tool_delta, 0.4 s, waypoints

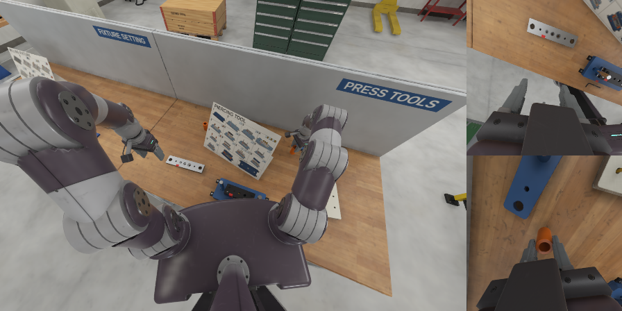R 376 794 518, 0 100 0, 23 0 -97, 33. L -331 551 322, -1 100 1, 99 1 -17, 66. Base. Camera 866, 0 86 50, 100 0 0

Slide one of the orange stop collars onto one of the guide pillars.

R500500500500500500467 L501500500500500500500 B506585375
